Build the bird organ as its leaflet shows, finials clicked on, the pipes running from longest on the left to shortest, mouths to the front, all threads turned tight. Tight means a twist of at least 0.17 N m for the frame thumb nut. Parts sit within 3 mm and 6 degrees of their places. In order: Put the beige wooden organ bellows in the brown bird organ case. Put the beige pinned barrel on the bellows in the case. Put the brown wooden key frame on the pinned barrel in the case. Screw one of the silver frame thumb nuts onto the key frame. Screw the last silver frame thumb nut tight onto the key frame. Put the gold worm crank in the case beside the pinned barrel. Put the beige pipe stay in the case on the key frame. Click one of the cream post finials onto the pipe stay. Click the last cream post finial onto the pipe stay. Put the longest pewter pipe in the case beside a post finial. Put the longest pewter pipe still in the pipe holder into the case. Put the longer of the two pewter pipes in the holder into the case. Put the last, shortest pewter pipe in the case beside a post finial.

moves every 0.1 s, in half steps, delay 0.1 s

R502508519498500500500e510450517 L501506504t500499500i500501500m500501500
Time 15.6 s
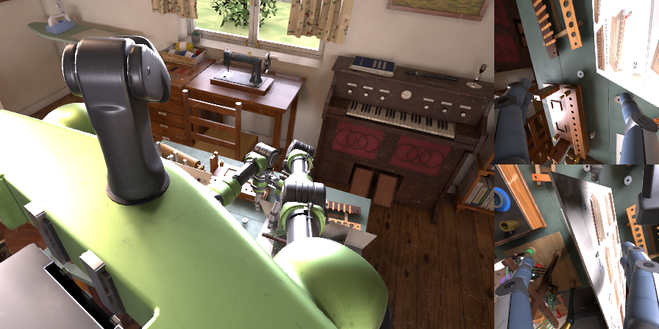C540 R539725454500600500560500580126t500425646i512574647m488574647e536644391 L530745498529588539448548430126t500575645i512426647m488426647e472681422

Re508450516 L484498507500492500500t500491500i500509500m500509500
R504508517 L456488510502480499500t500488500i500512500m500512500
R503514521e510478509 L421476514507462497500t500489500i500511500m500511500
R503510521e510474511 L393466516512450495500t500489500i500511500m500511500
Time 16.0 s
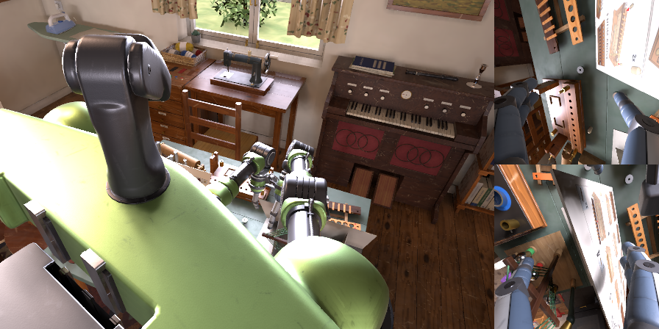C540 R539725454501600500560500580126t500425646i512574647m488574647e536641392 L526743498526587541453549427112t500565646i512436647m488436647e470682421

Re510472511 L376458512515440489500t500489500i500511500m500511500
R503508523e510476509 L367454506518434486500t500489500i500511500m500511500
Re508474510 L365452497519432480500t500489500i500511500m500511500
R503510523 L366448491521432474500t500489500i500511500m500511500
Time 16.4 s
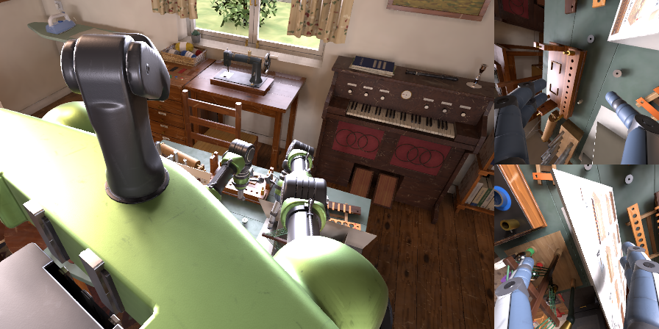C540 R539725454501600500560500580126t500425646i512574647m488574647e536641392 L504735500514581556484558420086t500552646i512449647m488449647e459693413

L368446485522432468500t500500499i500500499m500500499
L369444479523432464500t500487498i500510499m500510499
L370446475520430459500t500496500i500504500m500504500
L369450471518430457500t500498500i500502500m500502500
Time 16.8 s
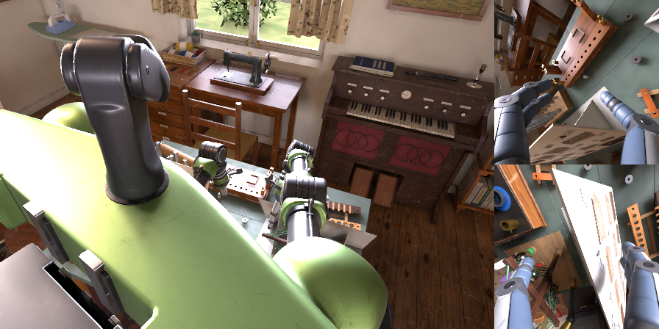C540 R539725454501600500560500580126t500425646i512574647m488574647e536641392 L478724496502571571533566433063t500540645i512460646m488460646e443703395

L367460471513430456500t500501500i500501500m500501500
L362474474507430454500i500501500m500501500
R503510523 L360492477500430457500t500499500
L358510483493432461500
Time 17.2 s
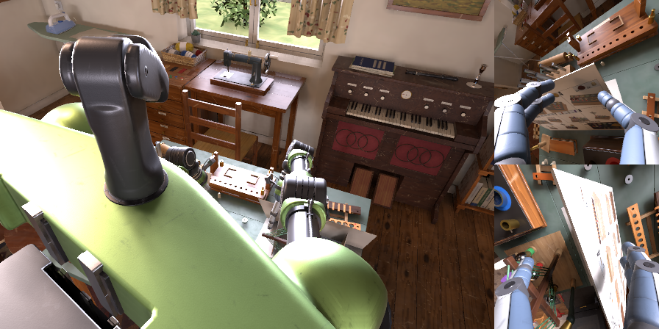C540 R539725454501600500560500580126t500425646i512574647m488574647e536641392 L458717491492568573568557455064t500541645i512460646m488460646e437706385

L360526485485432466500
L359536487481434469500
L362540486478434472500
R503510523 L360540485475432476500
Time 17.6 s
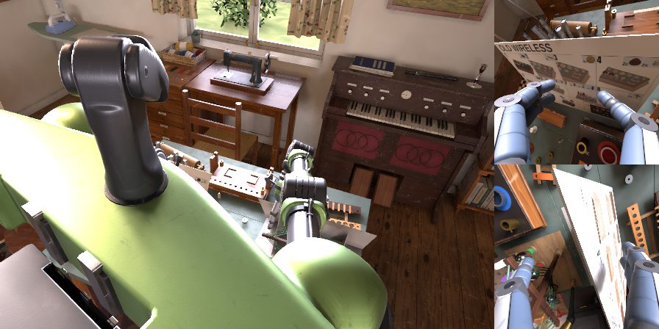C540 R539725454501600500560500580126t500425646i512574647m488574647e536641392 L433721488480576561591538484063t500541645i512460646m488460646e433707380

R503510523 L360536483473428477500
L358532483473424477500
R502510525 L366526485474424479500
R503510521 L376518487477424482500
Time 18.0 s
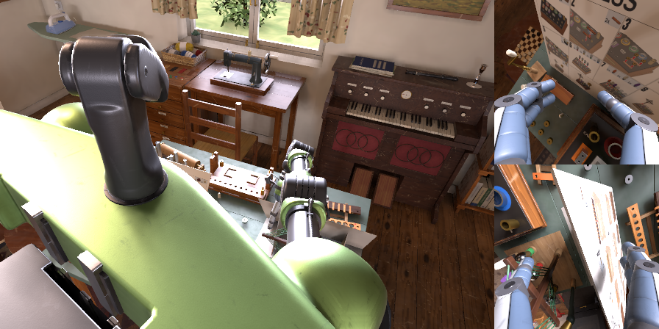C540 R539725454501600500560500580126t500425646i512574647m488574647e536641392 L409727484471588537595524519063t500541645i512460646m488460646e430706384

R503510523 L401510493482436488500
L427506497488450491500
L457504500493470496500
R503510521
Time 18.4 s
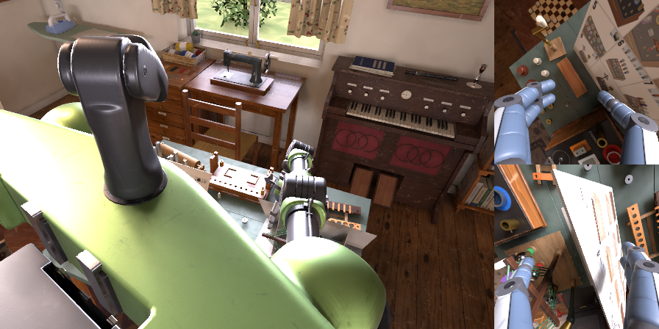C540 R539725454501600500560500580126t500425646i512574647m488574647e536641392 L392728481468593517584520550063t500540645i512460646m488460646e425705391

R503512523 L493504503500494500500
R503510521 L499504504500498500500
L499504504
hold
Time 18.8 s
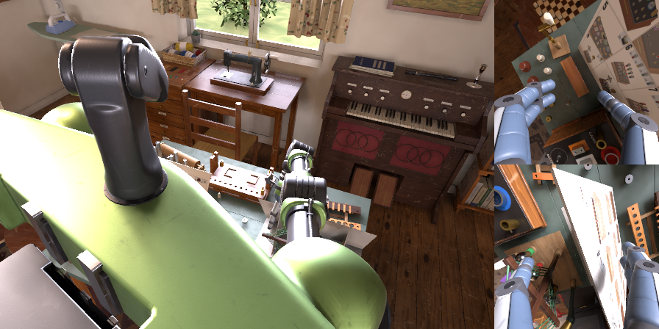C540 R539725454501600500560500580126t500425646i512574647m488574647e536641392 L391728481468594515582520554063t500540645i512460646m488460646e424704392

R502510525
R501510521
R501510521
R503510523
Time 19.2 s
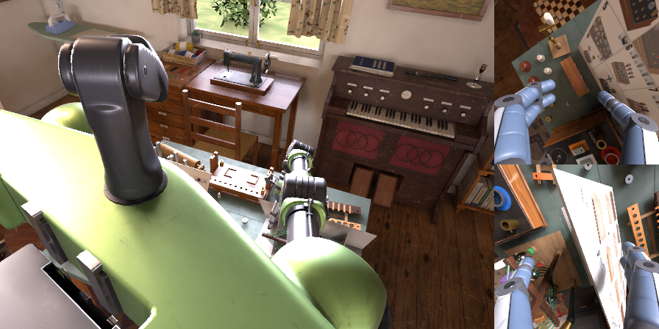C540 R539725454501600500560500580126t500425646i512574647m488574647e536641392 L391728481468594515582520554063t500540645i512460646m488460646e424704392

R504510526
R503510521
R503510523
hold
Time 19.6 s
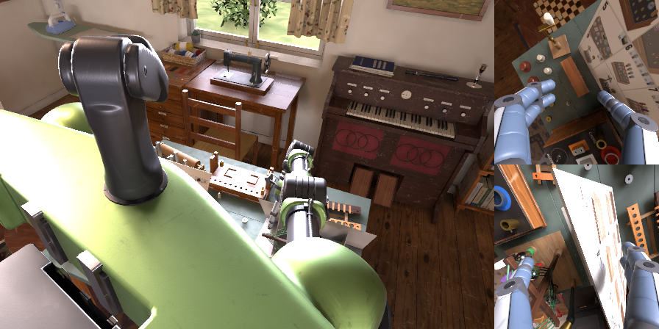C540 R539725454501600500560500580126t500425646i512574647m488574647e536641392 L391728481468593515582520554063t500540645i512460646m488460646e424704392

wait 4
L499506506
L498508508
L498508508
hold
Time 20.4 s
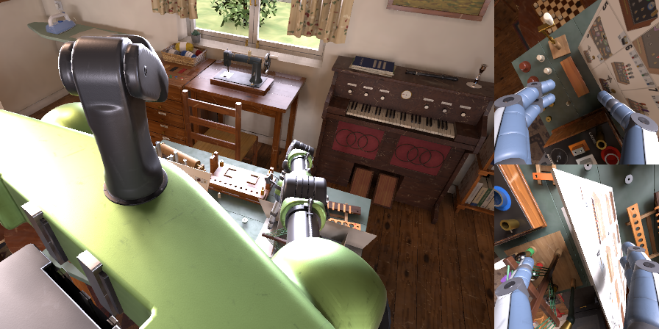C540 R539725454501600500560500580126t500425646i512574647m488574647e536641392 L391728481468594515582520554063t500540645i512460646m488460646e424704392

hold
L497510503500498498500
L487534503497488493500
L472564504495474486500
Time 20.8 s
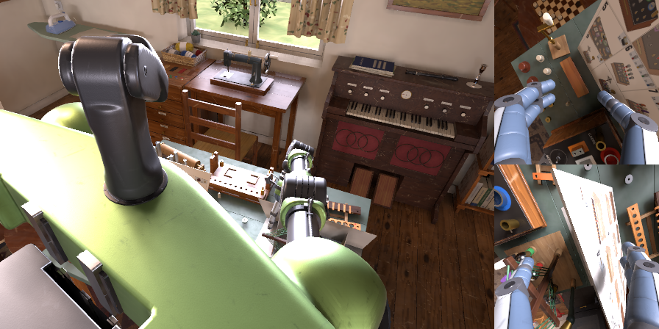C540 R539725454501600500560500580126t500425646i512574647m488574647e536641392 L391729482468594515582519554063t500540645i512460646m488460646e424704392

L452598503491460477500
L439622504493448470500
L438638502494442466500
L449644500496440464500
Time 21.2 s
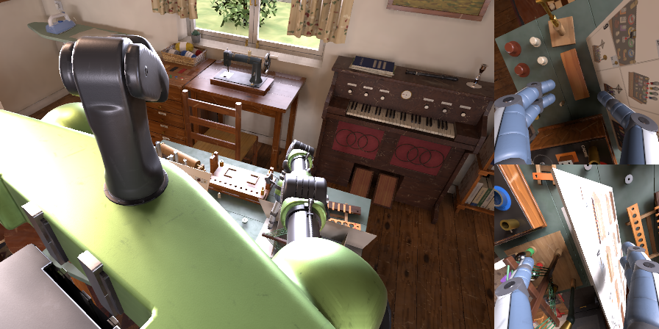C540 R539725454501600500560500580126t500425646i512574647m488574647e536641392 L383745481479598504569511572063t500540645i512460646m488460646e422703393

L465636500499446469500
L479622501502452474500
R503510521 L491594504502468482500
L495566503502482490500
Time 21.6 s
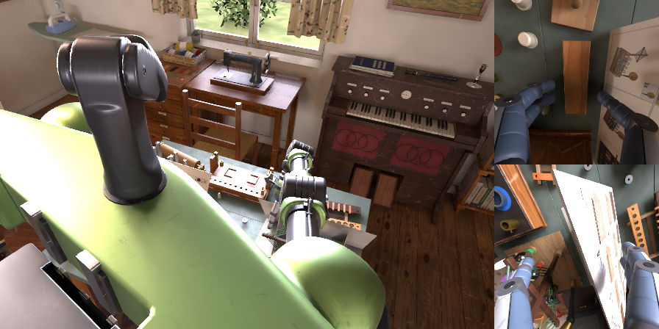C540 R539725454501600500560500580126t500425646i512574647m488574647e536641392 L378767481497600499544502590063t500540645i512460646m488460646e417702396

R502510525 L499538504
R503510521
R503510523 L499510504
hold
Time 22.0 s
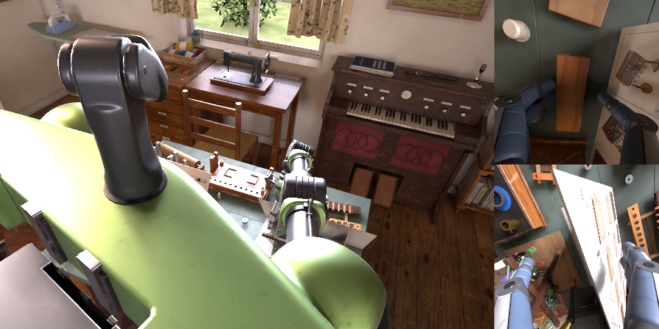C540 R539725454501600500560500580126t500425646i512574647m488574647e536641392 L378773481500600500540500592063t500540645i512460646m488460646e416702397

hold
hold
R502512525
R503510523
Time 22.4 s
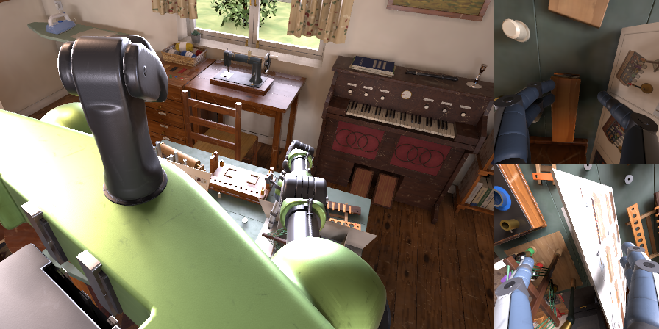C540 R539725454501600500560500580126t500425646i512574647m488574647e536641392 L378773481500600500540500592063t500540645i512460646m488460646e416702397

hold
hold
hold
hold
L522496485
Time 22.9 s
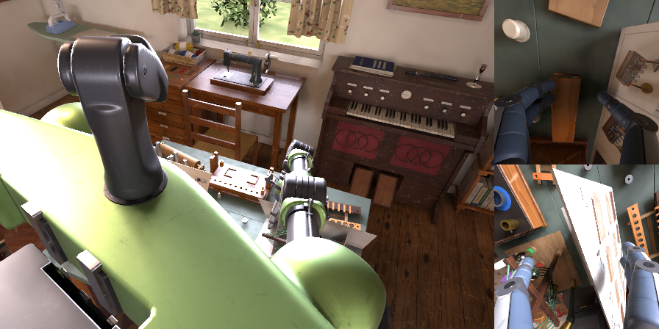C540 R539725454501600500560500580126t500425646i512574647m488574647e536641392 L378773481500600500540500592063t500540645i512460646m488460646e416702397

R502512525 L545488465
R503510521 L566486448
R503512523 L569490444
R503508523 L548508460
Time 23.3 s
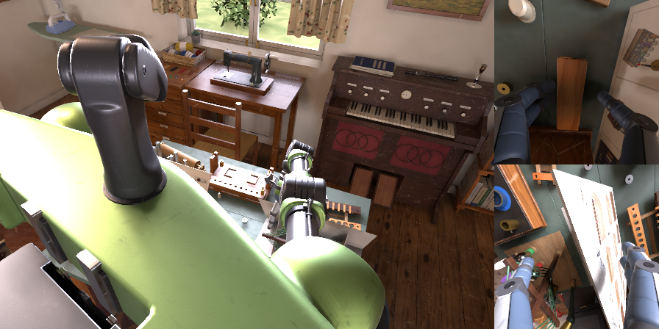C540 R539725454501600500560500580126t500425646i512574647m488574647e536641392 L385770474500600500540500592063t500540645i512460646m488460646e421704390

L525524481
R502510527 L507528497
R502512525
R502512525
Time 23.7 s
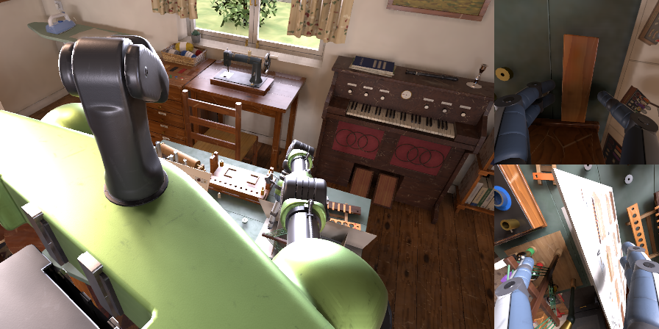C540 R539725454501600500560500580126t500425646i512574647m488574647e536641392 L390772470500600500540500592063t500540645i512460646m488460646e425706383

hold
hold
hold
hold
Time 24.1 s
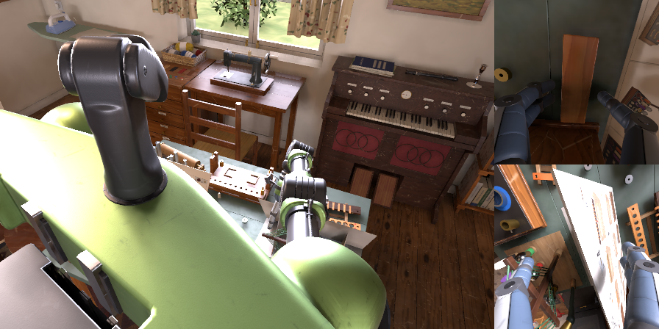C540 R539725454501600500560500580126t500425646i512574647m488574647e536641392 L390773470500600500540500592063t500540645i512460646m488460646e425706383

hold
L497522503
L495538503
L495546503
L497540503
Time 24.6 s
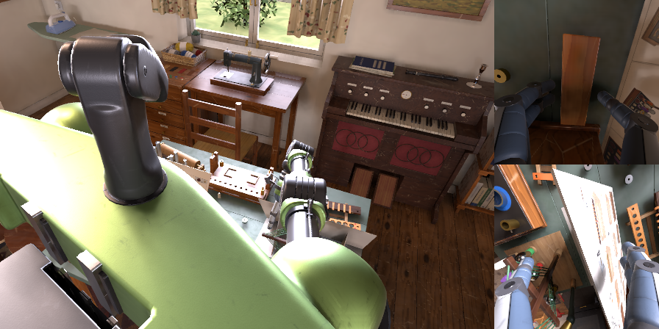C540 R539725454501600500560500580126t500425646i512574647m488574647e536641392 L390775470500600500540500592063t500540645i512460646m488460646e425706384

L498528501
L500518502
hold
hold
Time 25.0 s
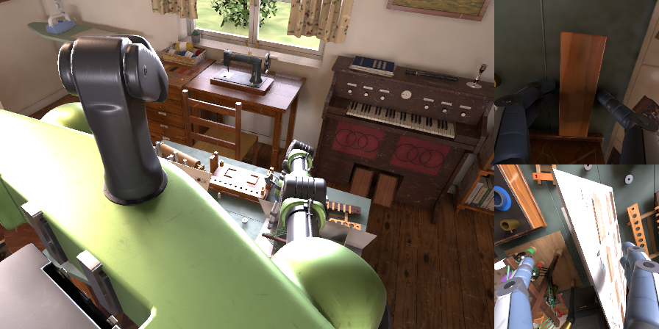C540 R539725454501600500560500580126t500425646i512574647m488574647e536641392 L390780470500600500540500592063t500540645i512460646m488460646e425706384

hold
Lt500496500i500504500m500504500
Lt500495500i500505500m500505500
Lt500495500i500505500m500505500
Lt500495500i500505500m500505500
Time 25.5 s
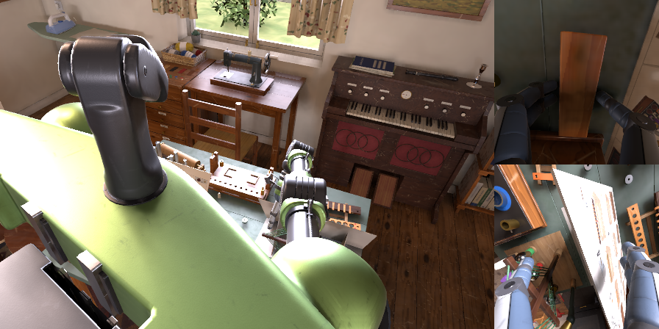C540 R539725454501600500560500580126t500425646i512574647m488574647e536641392 L390780470500600500540500592055t500536645i512464646m488464646e425706384

Lt500495500i500505500m500505500
Lt500495500i500505500m500505500
Lt500495500i500505500m500505500
Lt500501500i500501500m500501500
Lt500493499i500505499m500505499
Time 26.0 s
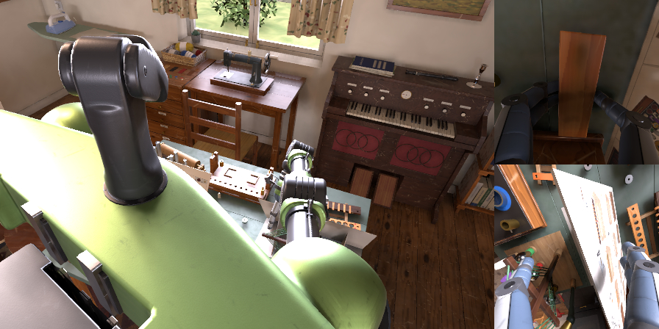C540 R539725454501600500560500580126t500425646i512574647m488574647e536641392 L390780470500600500540500592046t500532646i512469647m488469647e425706384

Lt500485496i500510498m500510498
R504510528 L499502504t500479493i500515496m500515496
R507510547509502498500 L499482504t500481494
R510510570522504495500 L499456504i500517496m500517496
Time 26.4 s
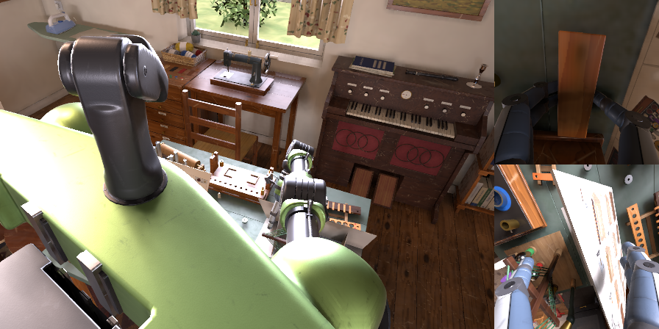C540 R539725454501600500560500580126t500425646i512574647m488574647e536642392 L390780470500600500540500592043t500529644i512469646m488469646e425706384

R514504588530504495500 L500426502
R515498594532504493500 L501402496
R514492596530504495500 L505384487
R514484598530504495500e503516497 L509374478
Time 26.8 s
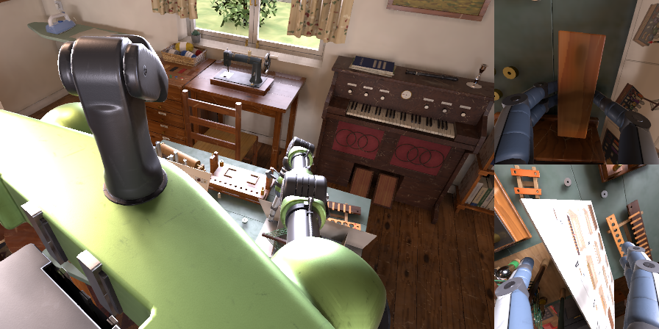C540 R541724465504599517561484577126t500425646i512574647m488574647e536640392 L390766469500600501540500592042t500529644i512469646m488469646e426706382

R508512563521502497500 L513372464
R513468585532502495500 L517376453
R512456581534502496500 L525384438
R513436577536504494500 L530392425
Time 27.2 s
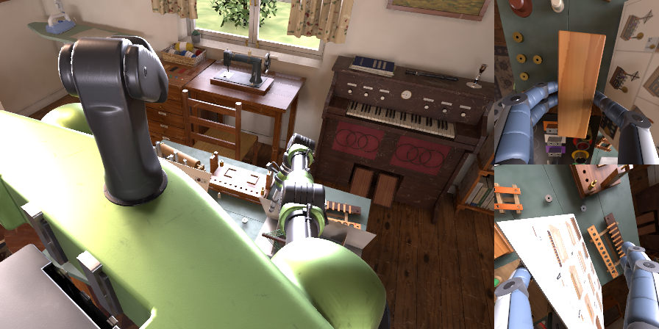C540 R543719476507594533562470572126t500424645i512574647m488574647e536645391 L393743462500600501540499592042t500529644i512470646m488470646e428707378

R506444545517520498500 L537408412
R505432524500540502500 L541422403
R506408510486566507500 L545448404
R511390498479582511500 L542476411
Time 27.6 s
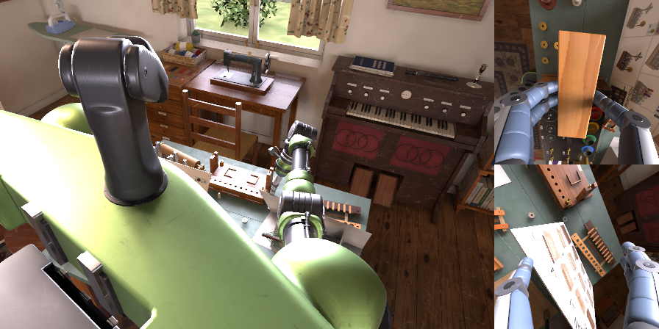C540 R544707482514591540571463560126t500425645i512574647m488574647e535651389 L399727447499600501540499592042t500529644i512470646m488470646e434708369

R515378487475592517500 L532504436
R522374476476596521500 L519520461
R529378466478598524500
R534382459481598526500 L502514499
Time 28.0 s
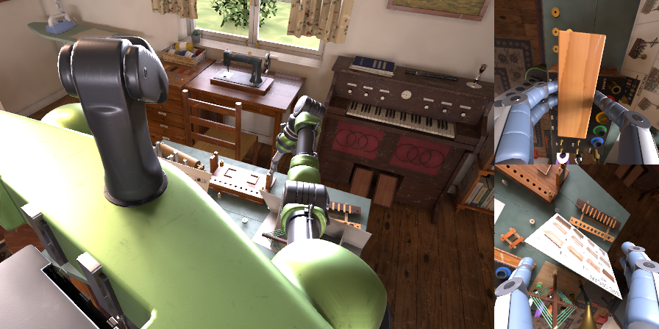C540 R547685477520596518596476517126t500425645i512574647m488574647e537645391 L404727436500600501540500592042t500529644i512470646m488470646e441707358

R541386450485598527500
R547392441489598528500
R549400431495598530500 L500504502
R552406426499596531500
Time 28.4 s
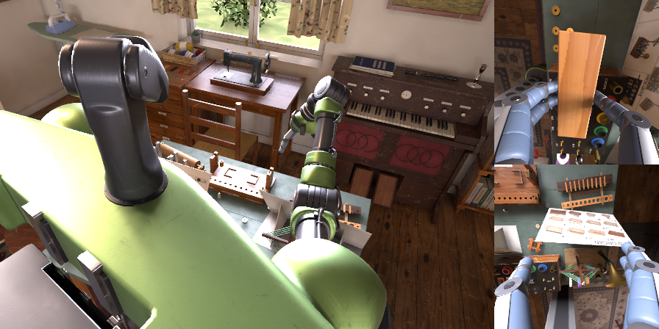C540 R554665467510599502592491462126t500425645i512574647m488574647e543646389 L404727436500600500540500592042t500529644i512470646m488470646e442707357

R553422424504590528500
R550444430505578524500
R537476447504560517500
R524500469503542513500
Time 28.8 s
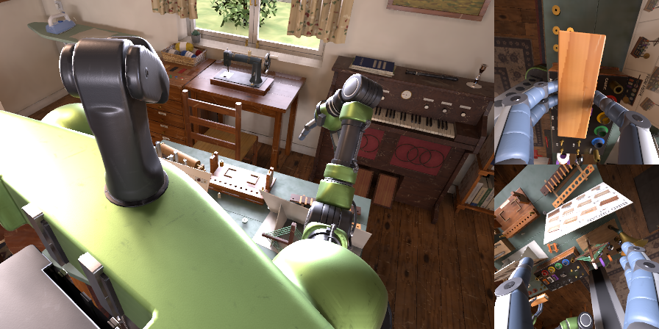C540 R563652454495600503562506422126t500425645i512574647m488574647e551655383 L405727435500600500540500592042t500529644i512470646m488470646e442707357

R511510488
hold
R501504504500502500500
hold
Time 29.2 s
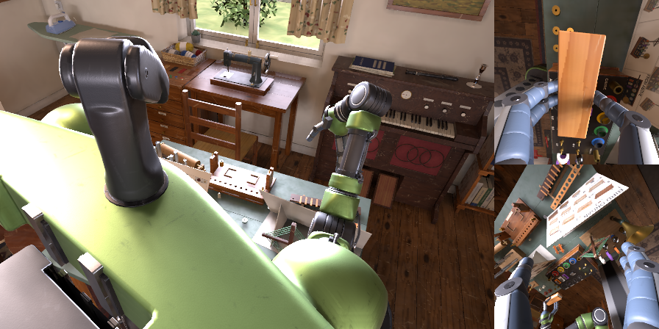C540 R565653450491599505550509414126t500425645i512574647m488574647e554660379 L404727435500600500540500592042t500529644i512470646m488470646e442707357

hold
hold
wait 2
R500506510
R501506513
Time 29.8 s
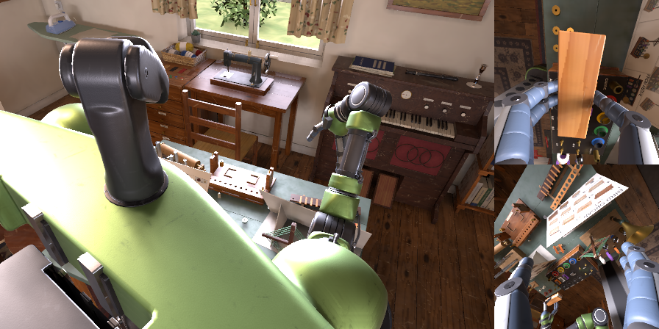C540 R565653450492599505550509414126t500425645i512574647m488574647e554660379 L404727435500600500540500592042t500529644i512470646m488470646e442707357

hold
hold
hold
hold
B500498501
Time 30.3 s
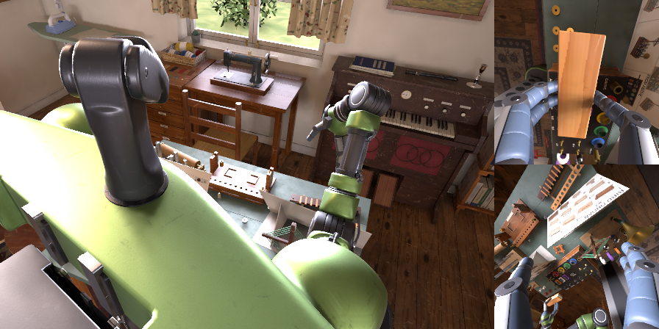C540 R565653451492599505550509414126t500425645i512574647m488574647e553660379 L404727435500600500540500592042t500529644i512470646m488470646e442707357

B498493504
B496485508
B494477513
B492468517
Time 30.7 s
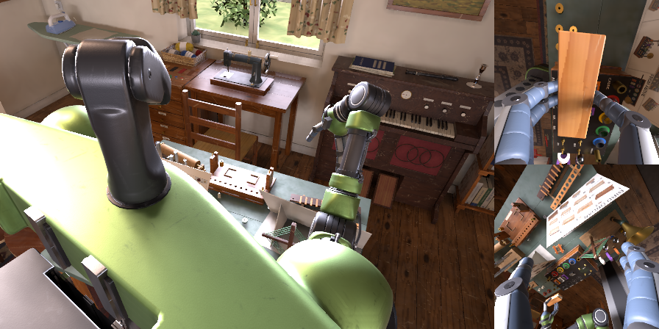C540 R565653451492600505552509415126t500425645i512574647m488574647e555660378 L405728432500600500539500592042t500529644i512470646m488470646e443707354

B490461521
Lt500483496 B488454524
B487448527
B486442530
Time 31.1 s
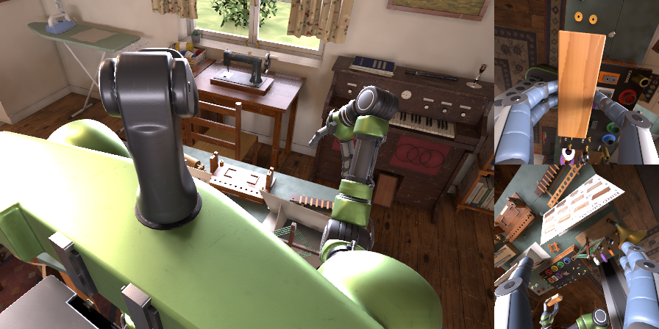C540 R567654445492600504557508418126t500425645i512574647m488574647e563661370 L409729415500600500532500595042t500529645i512470646m488470646e454706339

B485437535
B486434537
R529516509 B484431540
B484429540
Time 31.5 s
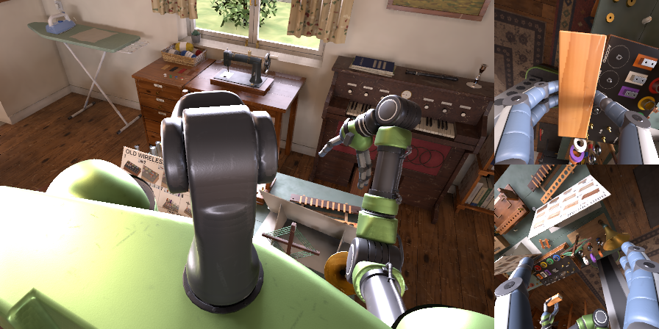C540 R577654432490599504565509424126t500425645i512574647m488574647e577661358 L421727387499600500523500597043t500530645i512470646m488470646e471706316

B485429538
B486432537
B486434536
B486436534
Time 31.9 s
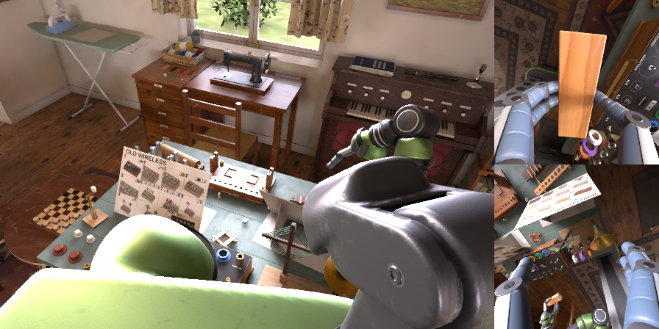C540 R579653420491600503574509433126t500425645i512574647m488574647e590662348 L431728357500600500511500599043t500530645i512470646m488470646e491706295

B487438533
B488443531
B490448528
B491455524
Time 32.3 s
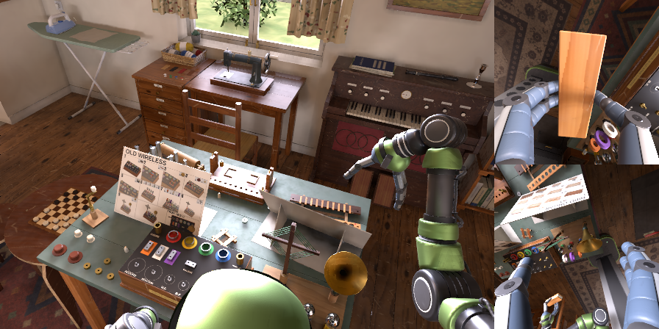C540 R593655414489599501579510440126t500425645i512574647m488574647e605662340 L450727337499600500502501600043t500530645i512470646m488470646e511706278

B492463520
B493472516
B494480511
B497488506
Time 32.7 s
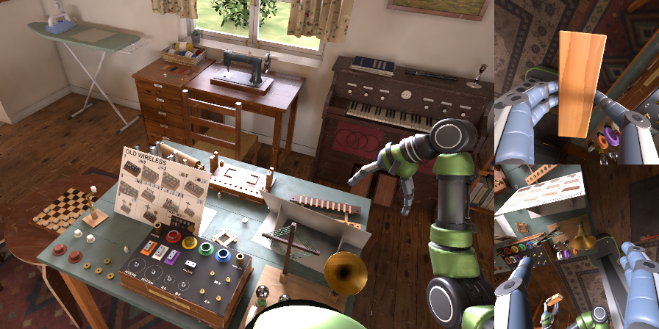C540 R591653406490599501583509445126t500425645i512574647m488574647e611662335 L455728321500600501495499600043t500530645i512470646m488470646e524707270

B499494503
B500495505
B499492511
B499488519
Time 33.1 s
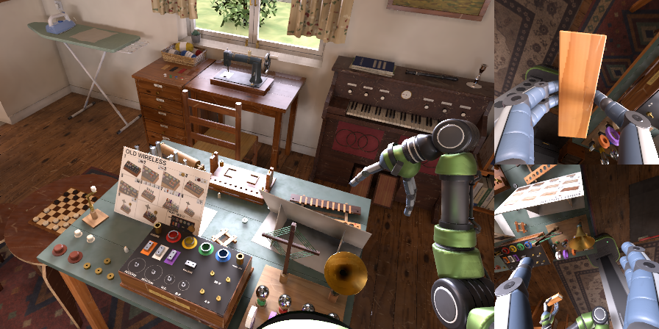C540 R594654408490599500584509446126t500425645i512574647m488574647e615662335 L458728321500600500494500600043t500530645i512470646m488470646e527707267

B498483526
B498478533
B498474540
B499470547
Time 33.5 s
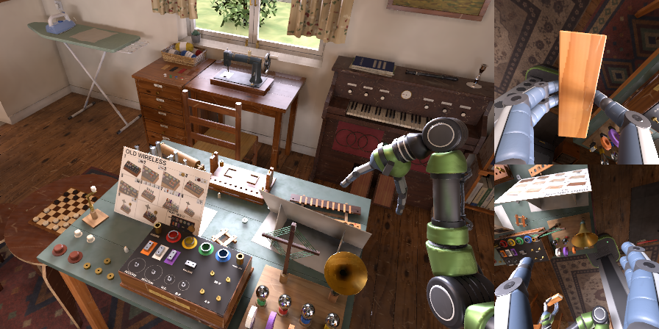C540 R586653406490599500588509453126t500425645i512574647m488574647e615662337 L459728309500600500486500599043t500530645i512470646m488470646e533706263

B499466553
B499463559
B498460563
B499457569
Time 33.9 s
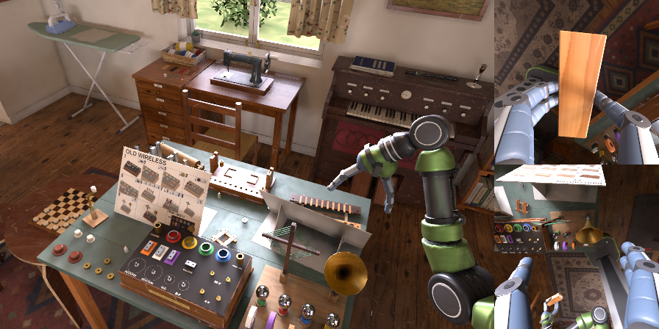C540 R578653404489599499594510468126t500425645i512574647m488574647e613661341 L466726287499600500470499595043t500530645i512470646m488470646e542707255

B500454574
B501452578
B501449581
B500447583
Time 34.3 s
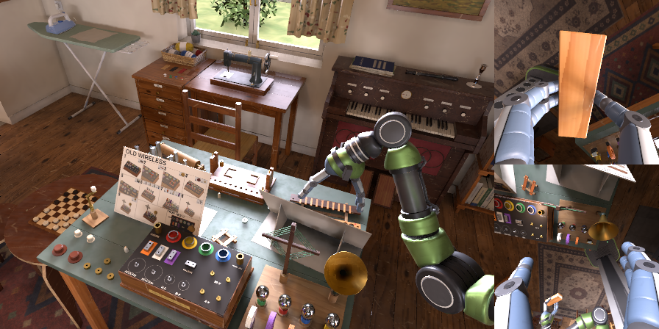C540 R557654402491600496599508490126t500425645i512574647m488574647e609660347 L476728263500600500450500586043t500530645i512470646m488470646e557707247

B500446584
B500446584
B500446585
B500447585
